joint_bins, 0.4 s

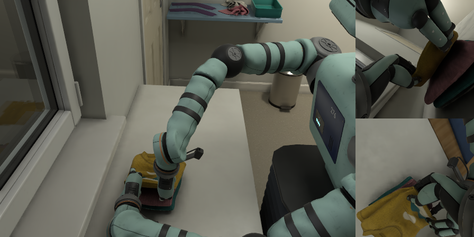R joints 112 5 -112 59 133 -77 0, 507 52 882, 13 -70 -70, 7 71 -70, 3, tips 14 32 104, 18 48 105, 4 48 104. L joints 50 17 -10 55 128 -82 -74, 603 46 882, 26 -69 -68, 7 71 -70, 4, tips 13 -33 103, 17 -50 105, 4 -49 104. Torso joints 231. Base. Camera 434 647 1542, 6 -81 -58, -100 -8 1

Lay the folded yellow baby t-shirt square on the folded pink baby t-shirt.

124 119 129 114 129 124 125 0 128 128 128 128 128 128 128 128 128 128 130 130 123 132 122 125 0 128 128 128 128 128 128 128 128 128 128 128 128 128
